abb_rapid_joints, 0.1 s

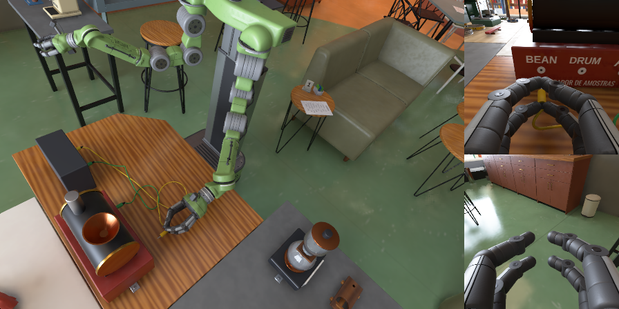R joints 18 -4 76 50 -10 -71 137, 661 -498 192, 65 -66 -38, -72 -70 0, 15, tips 18 -15 147, 18 15 146, -18 16 146, -18 -16 146. L joints 39 -5 69 34 71 -52 43, 682 487 69, 96 1 -27, 1 -100 0, 0, tips 18 4 146, 18 -5 148, -18 -7 146, -18 9 146. Torso joints 557. Base. Camera 892 786 942, -53 -36 -77, -72 67 19
T_ROB_R: MoveAbsJ [17.9,-3.8,75.5,50.4,-10.4,-70.8,136.7], vmax, fine, tool0;
T_ROB_R: g_MoveTo 14.9;
T_ROB_R: Set_thumb [18.4,-15.5,146.7];
T_ROB_R: Set_index [18.4,15.4,146.5];
T_ROB_R: Set_middle [-18.4,15.7,146.2];
T_ROB_R: Set_ring [-18.4,-15.9,146.1];
T_ROB_L: MoveAbsJ [38.6,-5.0,68.8,34.0,71.5,-51.8,42.9], vmax, fine, tool0;
T_ROB_L: g_MoveTo 0.0;
T_ROB_L: Set_thumb [18.4,3.8,146.4];
T_ROB_L: Set_index [18.4,-5.1,147.8];
T_ROB_L: Set_middle [-18.4,-7.5,145.5];
T_ROB_L: Set_ring [-18.4,9.3,146.1];
Set_torso [557.0];
Set_base [0.0,0.0,0.0];

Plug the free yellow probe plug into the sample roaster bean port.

T_ROB_R: Set_index [18.4,16.0,147.0];
T_ROB_R: Set_middle [-18.4,16.5,146.4];
T_ROB_R: Set_ring [-18.4,-15.8,146.1];
T_ROB_L: MoveAbsJ [38.5,-4.8,68.6,33.9,71.5,-51.8,42.8], vmax, fine, tool0;
T_ROB_L: Set_thumb [18.4,-28.2,124.4];
T_ROB_L: Set_index [18.4,40.9,109.8];
T_ROB_L: Set_middle [-18.4,33.6,114.5];
T_ROB_L: Set_ring [-18.4,-32.7,114.1];
Set_base [0.2,-0.1,0.0];
